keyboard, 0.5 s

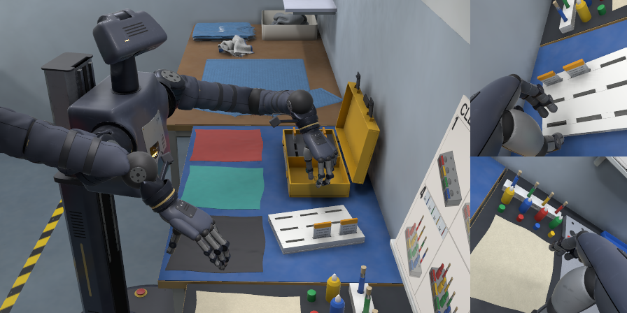R -88 735 924, 0 100 0, 97 0 -25, 96, tips 15 -12 123, 21 106 124, 4 106 125, -13 107 122, -28 104 102. L 219 822 1362, 1 100 1, -53 0 85, 29, tips 15 -25 125, 24 -68 126, 6 -69 125, -10 -40 66, -21 -39 60. Base. Camera 946, -1 48 88, 100 1 0

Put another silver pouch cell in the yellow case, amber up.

L> d4 f1 s96 e13 x1
